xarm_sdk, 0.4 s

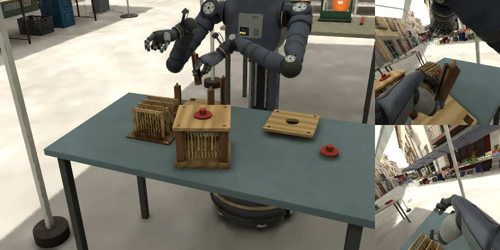R 557 -261 322, 86 18 -47, 31 -93 20, 42, tips 15 18 124, 24 75 125, 7 75 126, -10 40 66, -22 39 60. L 401 -140 170, 17 -43 -88, -92 25 -31, 20, tips 15 -28 124, 24 -63 125, 6 -63 125, -10 -43 56, -22 -42 51. Base. Camera 1951 721 783, -77 -46 -44, -50 87 -5
right.set_servo_cartesian([557.2, -260.6, 322.3, 157.2, -59.0, 38.2])
right.set_gripper_position(375)
right.move_thumb(15.1, 18.0, 124.0)
right.move_index(24.0, 75.3, 125.4)
right.move_middle(6.6, 75.3, 125.6)
right.move_ring(-10.0, 40.3, 65.9)
right.move_little(-21.6, 39.0, 59.7)
left.set_servo_cartesian([401.3, -139.9, 170.0, -160.9, -20.7, -112.5])
left.set_gripper_position(177)
left.move_thumb(14.9, -28.0, 124.2)
left.move_index(24.2, -62.8, 125.2)
left.move_middle(6.1, -63.2, 125.2)
left.move_ring(-10.4, -42.8, 55.9)
left.move_little(-22.0, -42.1, 51.1)
base.move(0.0, 0.0, 0.0)

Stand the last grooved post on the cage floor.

right.set_servo_cartesian([556.9, -260.2, 322.4, 157.1, -59.1, 38.2])
right.set_gripper_position(376)
right.move_middle(6.5, 75.0, 125.6)
right.move_ring(-10.1, 40.3, 65.2)
right.move_little(-20.6, 39.0, 59.1)
left.set_servo_cartesian([383.8, -169.2, 140.9, -167.8, -34.0, -99.6])
left.set_gripper_position(43)
left.move_thumb(15.4, -36.2, 122.2)
left.move_index(23.6, -58.8, 124.2)
left.move_middle(5.9, -58.9, 123.8)
left.move_ring(-10.6, -43.1, 55.7)
left.move_little(-21.6, -42.1, 51.2)
